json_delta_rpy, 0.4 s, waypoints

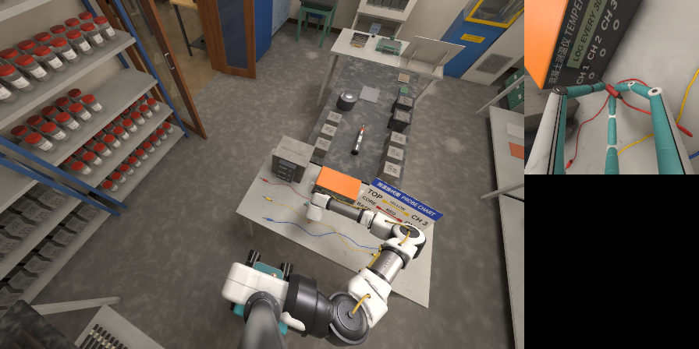R 562 -152 59, 57 -9 -82, -81 13 -58, 19, tips 0 -20 199, 12 6 199, -11 8 199. Base. Camera 40 14 1194, 46 16 -87, 33 -94 0

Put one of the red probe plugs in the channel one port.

{"arm": {"position": {"x": 4.1, "y": 5.2, "z": -1.3}, "rotation": {"roll": 0.1, "pitch": 0.1, "yaw": 1.0}, "grip": 0.02, "thumb": {"thumb_x": 0.0, "thumb_y": -0.1, "thumb_z": 0.0}, "index": {"index_x": -8.2, "index_y": -0.3, "index_z": -2.1}, "middle": {"middle_x": 7.8, "middle_y": -1.8, "middle_z": -2.1}}, "base": {"forward": 0.1, "left": 0.0, "turn_left": 0.0}}
